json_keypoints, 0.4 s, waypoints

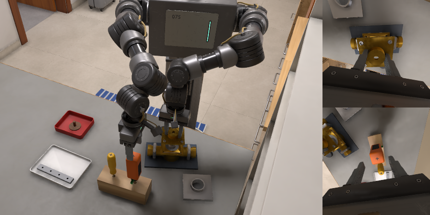R 686 -160 264, 1 0 -100, 97 -23 1, 64. L 496 -36 147, 0 0 -100, -21 -98 0, 43. Base. Camera 1359 -41 1094, -73 -4 -69, -9 100 3
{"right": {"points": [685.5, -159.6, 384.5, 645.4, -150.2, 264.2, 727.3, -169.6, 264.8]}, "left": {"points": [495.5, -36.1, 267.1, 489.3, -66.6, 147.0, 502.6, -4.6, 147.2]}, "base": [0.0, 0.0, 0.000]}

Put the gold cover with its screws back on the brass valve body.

{"right": {"points": [685.3, -159.6, 384.6, 645.2, -150.2, 264.3, 727.1, -169.6, 264.9]}, "left": {"points": [496.0, -37.3, 233.7, 491.0, -61.6, 113.5, 501.7, -12.0, 113.8]}, "base": [-0.1, 0.0, 0.000]}
